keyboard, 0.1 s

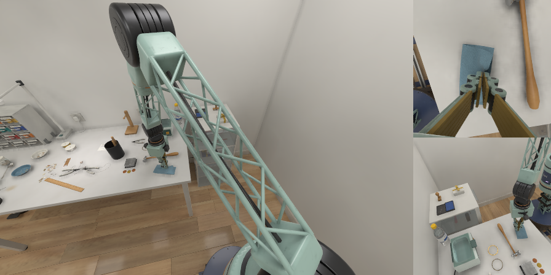R -294 801 585, 0 100 0, 15 0 99, 2. Camera 829, 0 67 74, 100 0 0

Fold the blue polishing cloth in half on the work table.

> r1 z18
